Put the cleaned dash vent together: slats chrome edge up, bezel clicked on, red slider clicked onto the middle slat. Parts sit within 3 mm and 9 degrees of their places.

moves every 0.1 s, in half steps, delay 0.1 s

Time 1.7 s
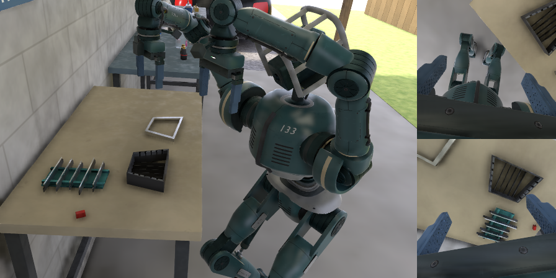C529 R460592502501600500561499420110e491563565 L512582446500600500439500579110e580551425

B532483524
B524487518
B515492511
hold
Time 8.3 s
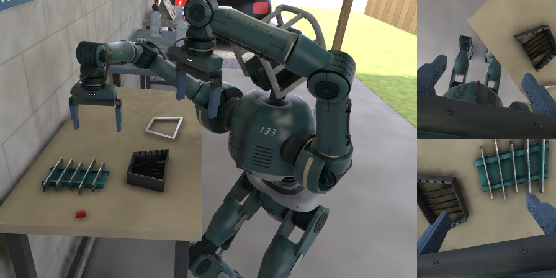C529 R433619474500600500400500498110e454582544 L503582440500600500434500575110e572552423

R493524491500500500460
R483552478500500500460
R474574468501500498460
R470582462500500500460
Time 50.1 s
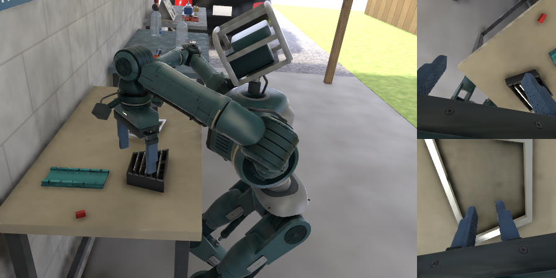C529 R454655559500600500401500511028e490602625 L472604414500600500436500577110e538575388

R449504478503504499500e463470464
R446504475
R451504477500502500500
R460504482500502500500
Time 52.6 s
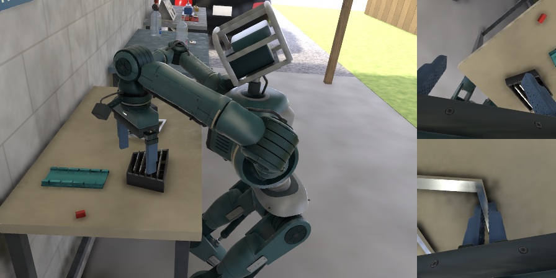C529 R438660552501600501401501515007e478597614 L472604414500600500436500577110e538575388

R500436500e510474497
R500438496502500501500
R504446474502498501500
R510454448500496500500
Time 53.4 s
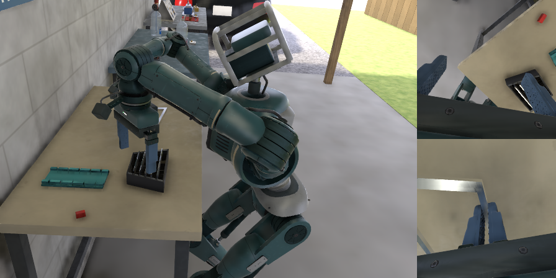C529 R441642533500600502401500510007e472585598 L472604414500600500436500577110e538575388

R522500399500494500500e469480419
R519500400500494500500e472482416
R519500400500492500500e478486414
R519500400500492500500e481490411
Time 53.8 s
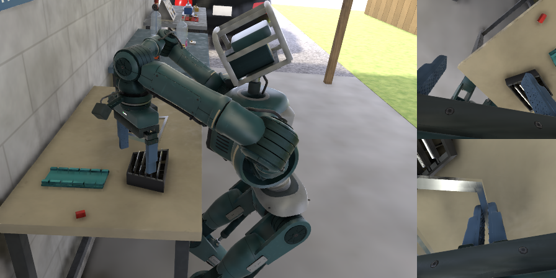C529 R446642511500600503400500506007e466581579 L472604414500600500436500577110e538575388

R521502401500494500500e486494409
R520500405498494499500e492496411
R518502410500494500500
R514502420500494500500
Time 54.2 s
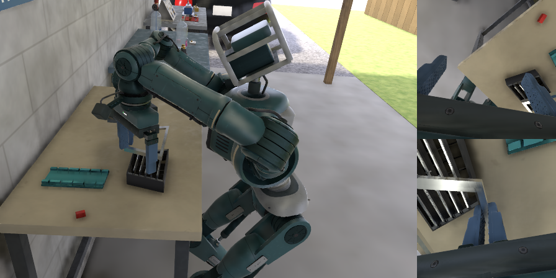C529 R450642490500600503400500501007e464580559 L472604414500600500436500577110e538575388

R513506434
R511508449498498499500
R507516471
R502520490
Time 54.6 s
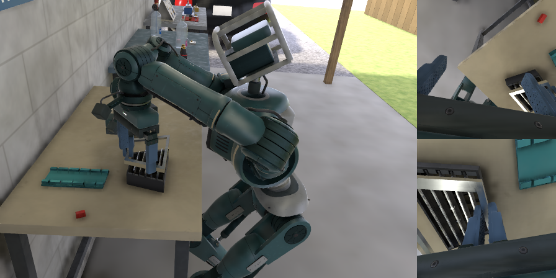C529 R453644477500600503400501498007e464582549 L472604414500600500436500577110e538575388

R498514499
R500504500
hold
hold
R499502502502500501500
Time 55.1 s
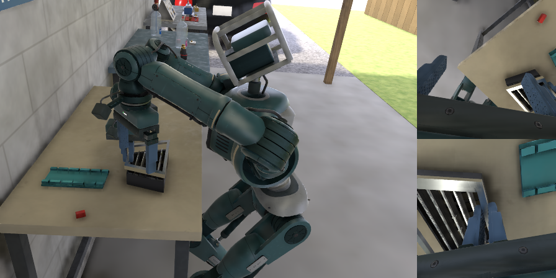C529 R453646476500600503400500498007e463583548 L472604414500600500436500577110e538575388

R499506502
R502510501503500499500
R502512501
R500510500
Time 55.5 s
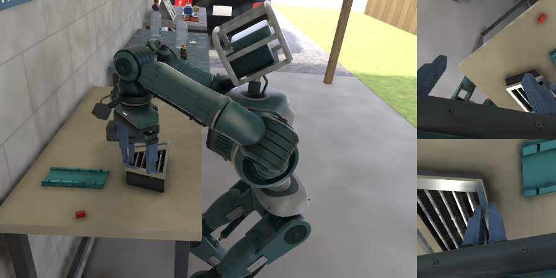C529 R453648476501600505400501498007e463583548 L472604414500600500436500577110e538575388

R499508502
R500508500
R499508502
hold
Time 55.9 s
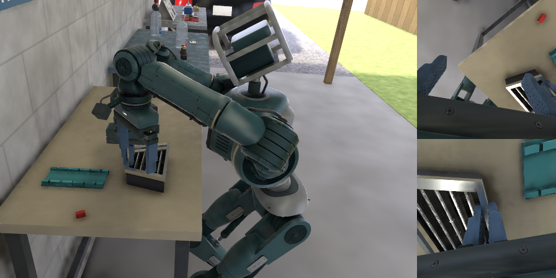C529 R453650476501600505400501498007e463584548 L472604414500600500436500577110e538575388

R499504502
R500504500497500501500
R500506500
R500508500496500499500
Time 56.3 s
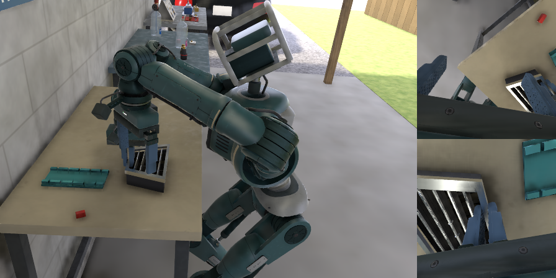C529 R453651477500600503400500498007e463584548 L472604414500600500436500577110e538575388

R502508501
R500506500498500499500
hold
R500500500
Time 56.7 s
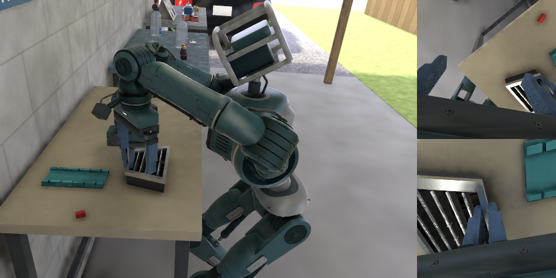C529 R453652477501600502400501498007e462585549 L472604414500600500436500577110e538575388

hold
hold
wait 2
R500500500500500500510
R500500500500500500505
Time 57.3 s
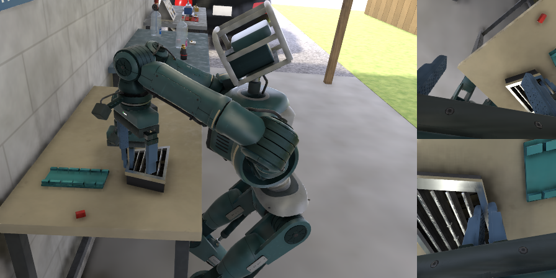C529 R453652477501600502400501498008e462585549 L472604414500600500436500577110e538575388

hold
hold
R500492500
R500476500
R502468501
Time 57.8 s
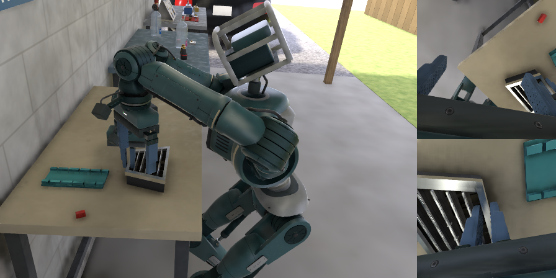C529 R453651477501600502400501498012e462584550 L472604414500600500436500577110e538575388

R507480503
R515494506500500500540
R524502509499500502540e506486511
R532502512499500502540e508484514
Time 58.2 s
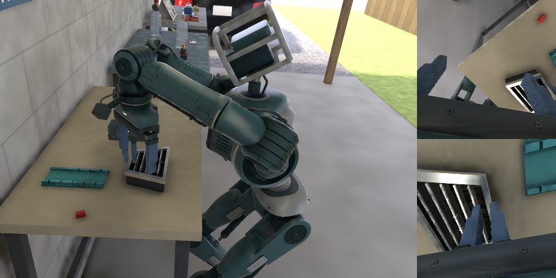C529 R455647478500600502400500498018e463582551 L472604414500600500436500577110e538575388

R537504516500500500540e507488516
R537504516500500500540e505490515
R535504514500500500540e504490512
R530502512498500499540e505492510
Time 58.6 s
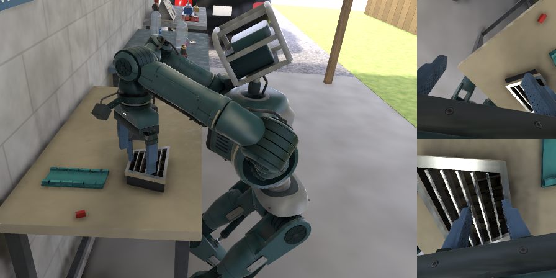C529 R463648481499600502400499498054e465579554 L472604414500600500436500577110e538575388

R522500509500500500540
R513500505501500498537
R506500502
R502502501
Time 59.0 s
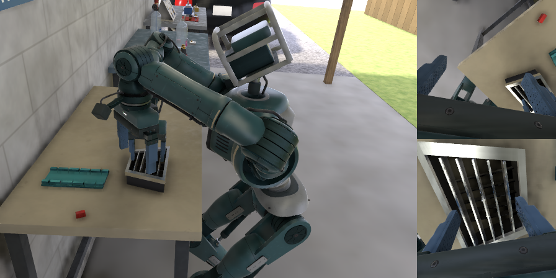C529 R467648482500600501400500498090e465578556 L472604414500600500436500577110e538575388

hold
hold
hold
R500504500
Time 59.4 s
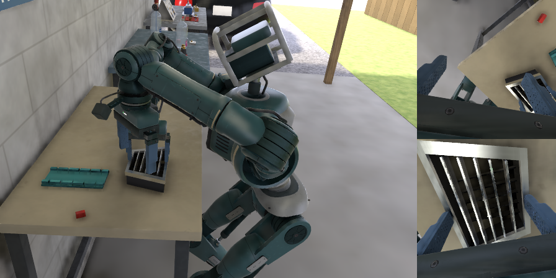C529 R467648482500600501400500498104e465578555 L472604414500600500436500577110e538575388

R500510500
R500514500
R500514500
R500518500
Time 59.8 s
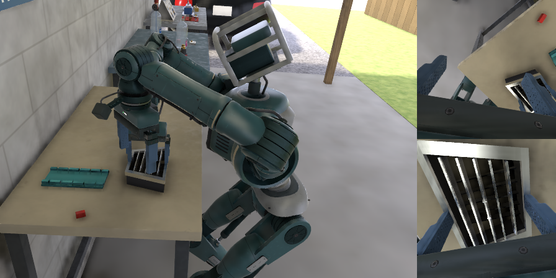C529 R467650482500600501400500498104e465579555 L472604414500600500436500577110e538575388

R499524502
R499530502
R499534502
R500536500
R500538500
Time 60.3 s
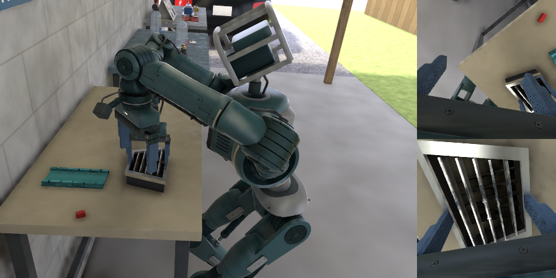C529 R467650482500600501400500498104e465579555 L473604414499600500436500577110e538575388

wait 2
R500518500 L479522505500502500460
R499498502 L460544510500504500460
R500478500 L445562515501508498460
R499456504 L438570521500510500460e450504513
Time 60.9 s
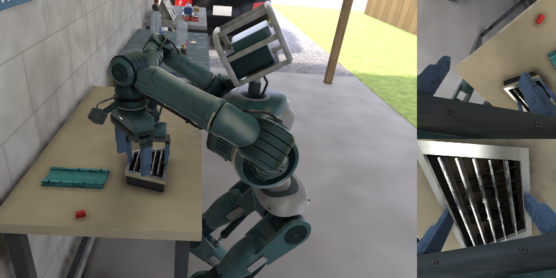C529 R467649483500600502400500498104e465579556 L467610416500600500438500578091e532577389

R494444521500504500500 L433576523500510500460e445506515
R486444542499510502500 L431576523500512500460e440512517
R477456566500514500500 L431576523500512500465e438516521
R470472587500518500500 L429572524499512502500
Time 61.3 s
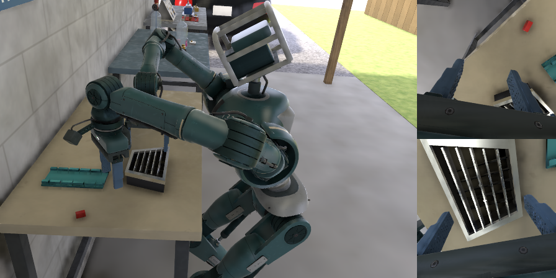C529 R465638489499600501400499503104e468575565 L452627421501600500445500583055e519579393

R468480595500520500500 L423566526499510502500
R468478595500518500500e521502590 L423560528499510502500
R468476593500518500500e525504585 L429552524500510500500
R470476594500520500500e526510581 L439546519502510501500
